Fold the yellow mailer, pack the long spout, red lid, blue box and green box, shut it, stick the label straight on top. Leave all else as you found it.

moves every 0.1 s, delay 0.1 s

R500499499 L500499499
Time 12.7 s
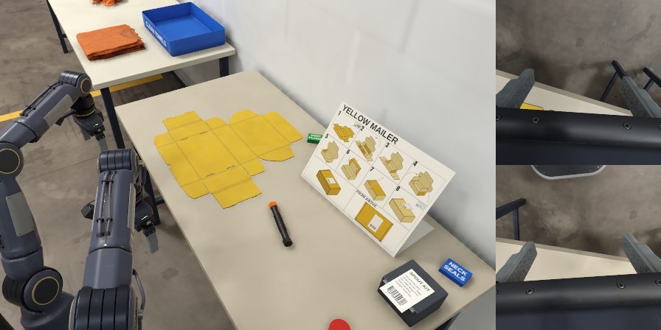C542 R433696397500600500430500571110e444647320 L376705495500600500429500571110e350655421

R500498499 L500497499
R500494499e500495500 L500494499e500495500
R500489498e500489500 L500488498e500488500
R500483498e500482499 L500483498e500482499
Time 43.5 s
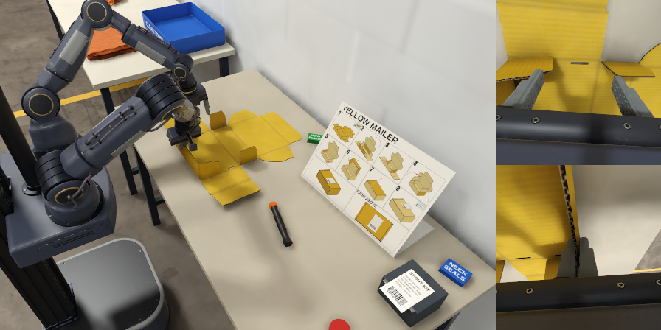C542 R438734530479591537413500451003e447629449 L450726564512599507586486549088e378624565

R500507500 L527485514498500503500
L533491518497500505500
L535499521497500506500
L537500520497500507500
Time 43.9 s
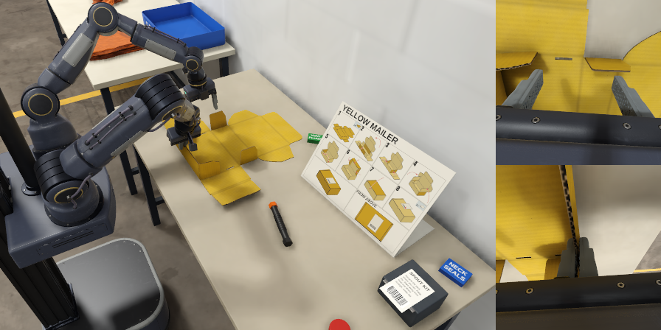C542 R438734530479591537413500451003e447630449 L461722570506600503587493549088e387634565

L528506515497500505500
L514518508
L502529502
L497533499
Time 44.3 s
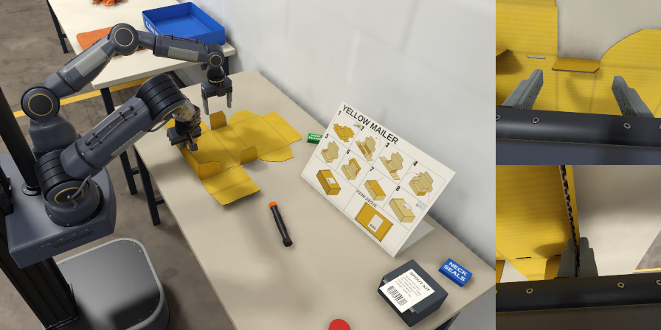C542 R438734530479591537413500451003e447630449 L470725575500600500587501549088e395645564

L496527498
L494514497
L492499496
L490488495e491488505
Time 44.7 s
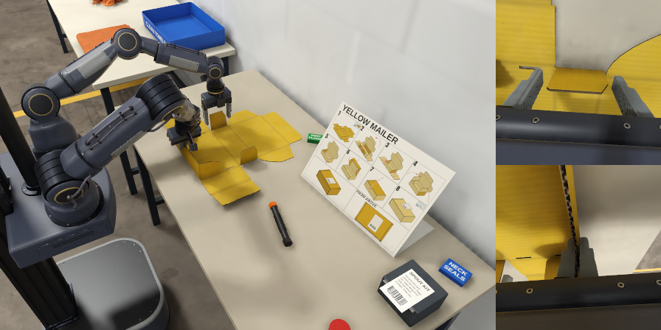C542 R438734530479591537413500451003e447630449 L468736574500600500587500549088e395647565

L488482494
L484480491
L479481487
L473484484
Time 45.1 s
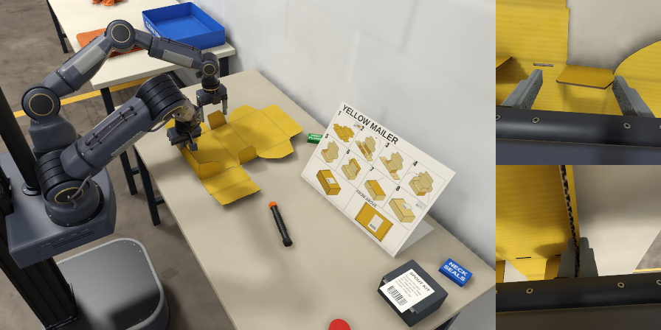C542 R439734530479591537413500451003e447630449 L464729572502600501587498549090e389638566

L468490481
L463496479
L462503479
L464510480498500504500
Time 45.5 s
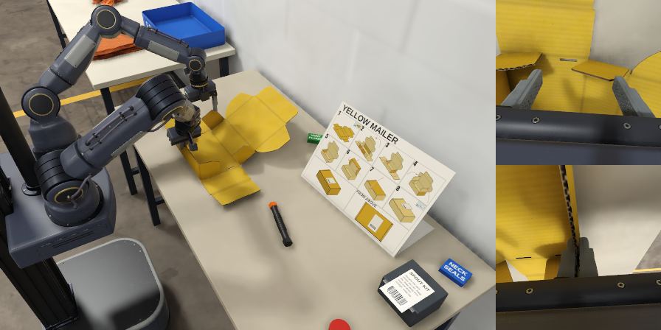C542 R438734530479591537413500451003e447630449 L453723565504600502587496549089e380627566

L471514484
L481515490
L490513495
L494511498
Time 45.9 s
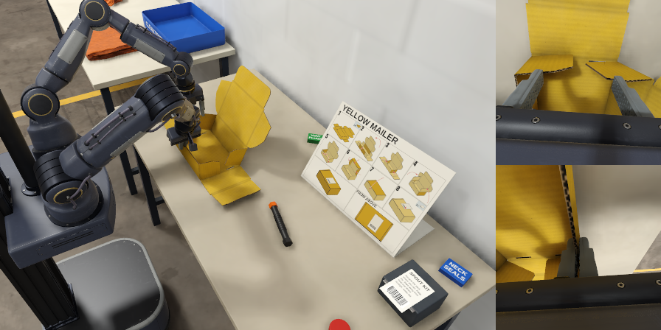C542 R438734530479591537413501451003e447630450 L444724560503600502587496549087e376623566

hold
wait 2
L498510500498500504472
hold
hold
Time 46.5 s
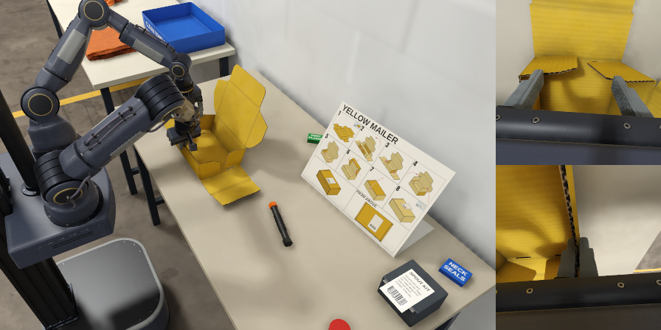C542 R438734530479591537413501451003e447630450 L443725560503600502587497549087e376623566

hold
hold
hold
hold
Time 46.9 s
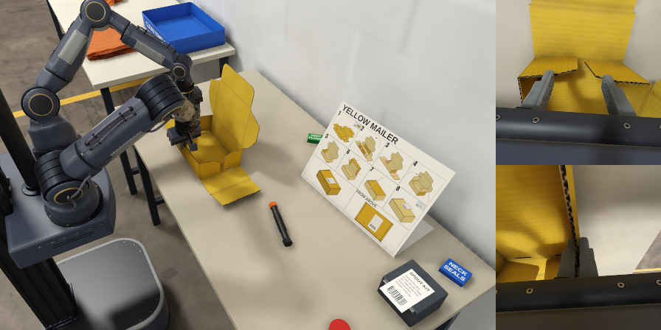C542 R438734530479591537413500451003e447630449 L443726560501600501587498549059e377624566

hold
L497506499498499503500
L494509497496499507500
L492512496494499510500
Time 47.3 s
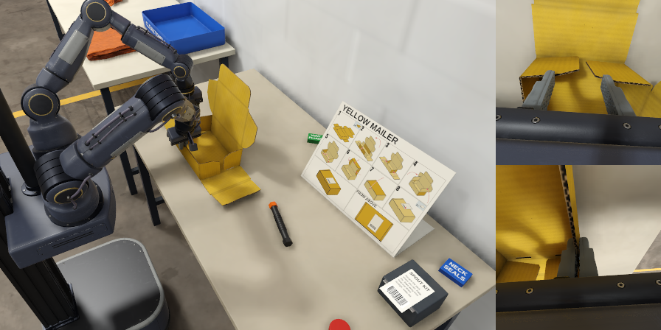C542 R438734530479591537413500451003e447630449 L442727559498600499587502549058e378625566

L492513495493500512500
L494513496494500510500
L496512498
L498511499498500503500
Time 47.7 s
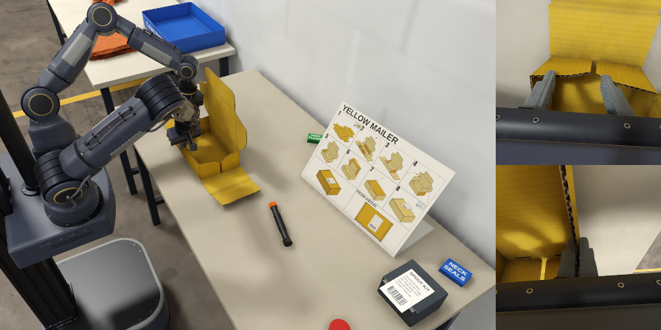C542 R438734530479591537413500451003e447630449 L440728558487599493586514549058e381629567

hold
hold
hold
R500500500500500500500
hold
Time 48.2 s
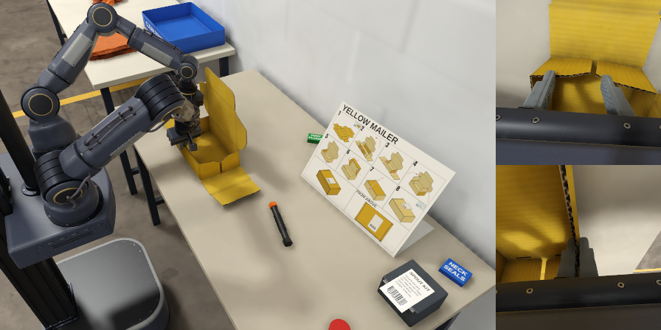C542 R438734530479591537413500451003e447630449 L440728558487599493586514549058e381629567

hold
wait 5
R500500500500500500510
R500500500500500500509
hold
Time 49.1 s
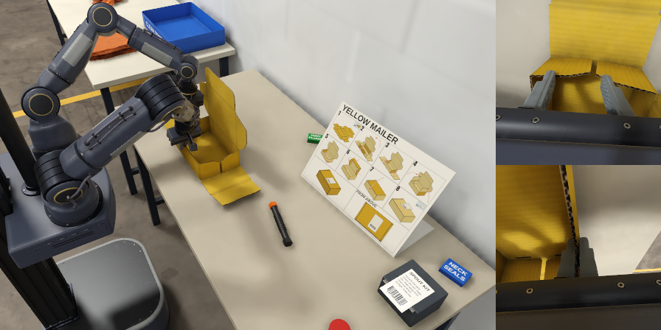C542 R438734530479591537413501450003e447630449 L440728558487599493586515549058e381629567

hold
R500497498
R503482492
R507467484499501500500
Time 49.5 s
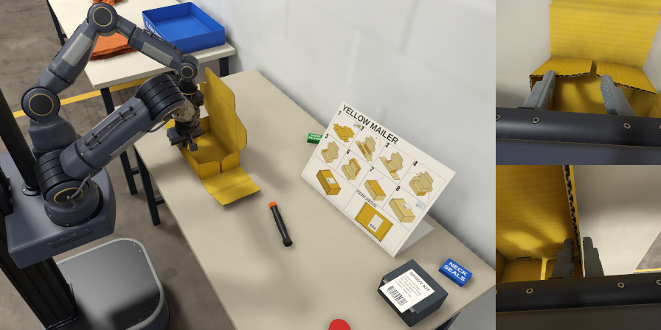C542 R439734530479591537413500451012e447630449 L440728558487599493586515549058e381629567

R512465479499505502500
R515474478498509504500
R520483477497514505500
R522489476496516506500
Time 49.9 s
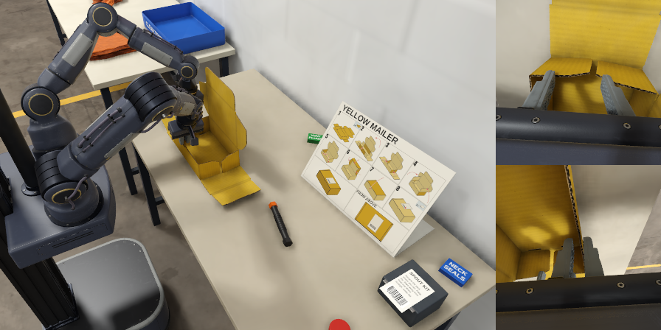C542 R443722522480591537410498456012e444623438 L440728558487599493586515549058e381629567

R527493472495518506500
R529494470495518506500
R527495473495518506500
R522497478496518506500
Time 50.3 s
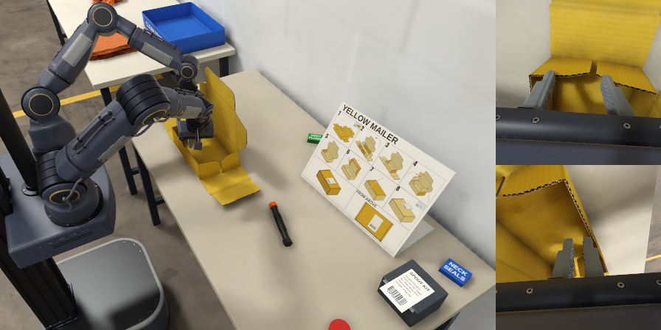C542 R455718510481591536402487483012e442619429 L440728558487599493586515549058e381629567

R521500479496518506500
R523500477495518506500
R526500475495518506500
R526500475495517506500
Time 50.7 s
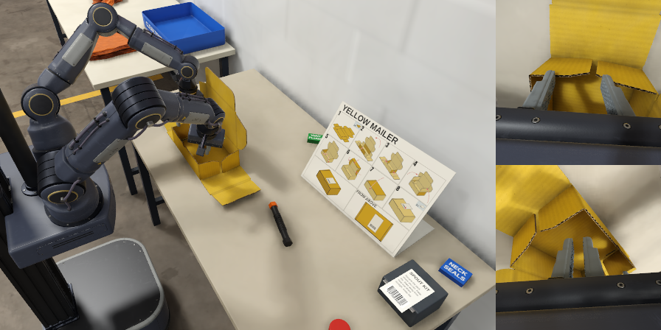C542 R464717501482592535403478509012e441618425 L440728558487599493586515549058e381629567

R527501474496518506500
R526501475496518506500
R527500474495518506500
R526500475495517506500
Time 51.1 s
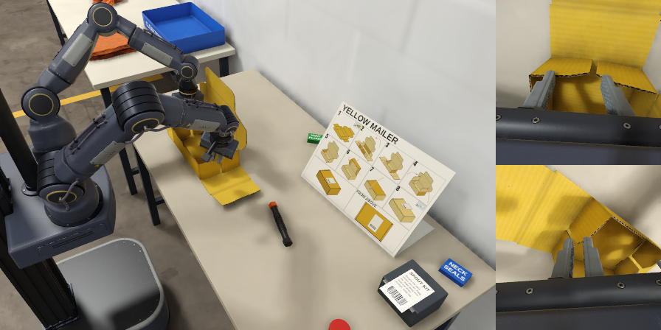C542 R475718491483592534410472532012e441619423 L440728558487599493586515549058e381629567

R525500476496518506500
R522501478496518506500
R519502482495518506500
R517506484495517506500
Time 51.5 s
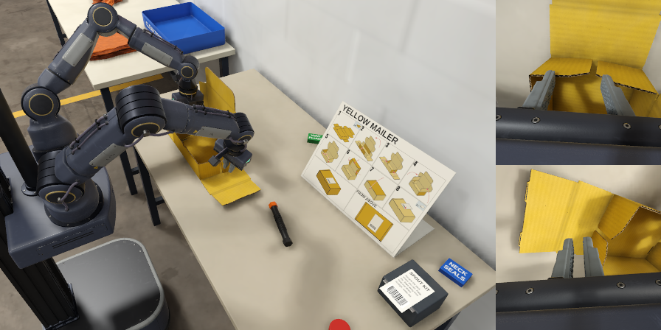C542 R486718480483593532426466558012e443621422 L440728558487599493586515549058e381629567

R522517480496516505500
R527531476497514504500
R526541478497514504500
R522544482496515505500
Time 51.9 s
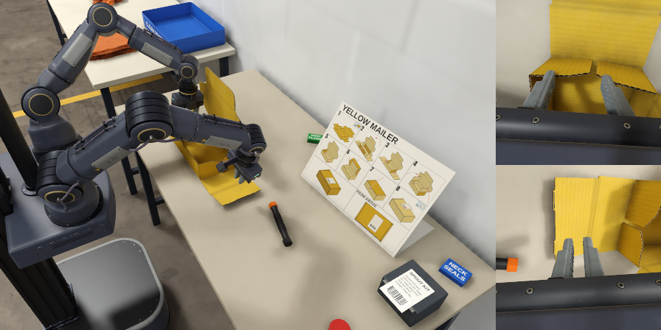C542 R495727472483594531443465574012e450630423 L440728558487599493586515549058e381629567

R512529490497510503500
R504511496
hold
hold
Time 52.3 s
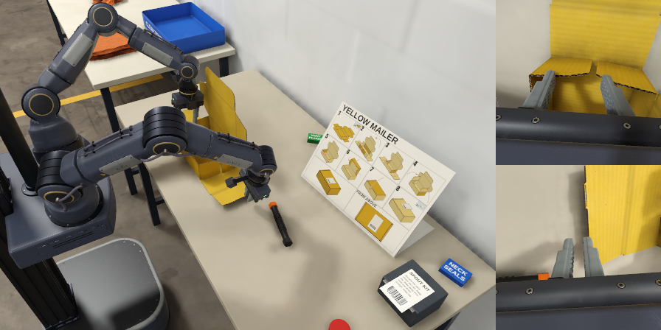C542 R500737468483594530454466582012e453635424 L440728558487599493586515549058e381629567

hold
hold
R499499501
R500499502
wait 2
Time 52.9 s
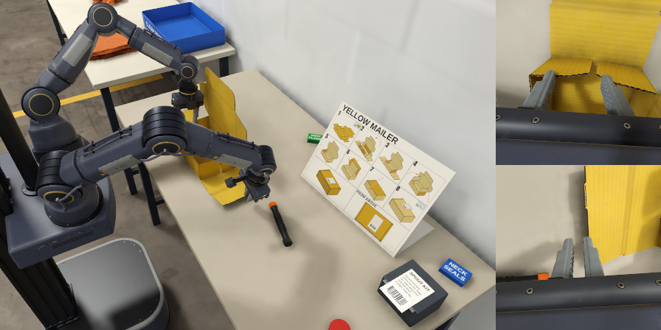C542 R500737468483594530453466582012e453635424 L440728558487599493586515549058e381629567

hold
R498514501500500500488
R496527503500501500500
R494523507
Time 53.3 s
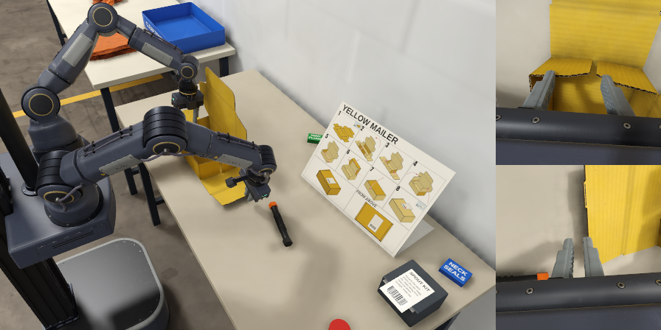C542 R500738469483594530453466582012e454636424 L440728558487599493586515549058e381629567

R493506511
R492489514
R492479513
R490472516
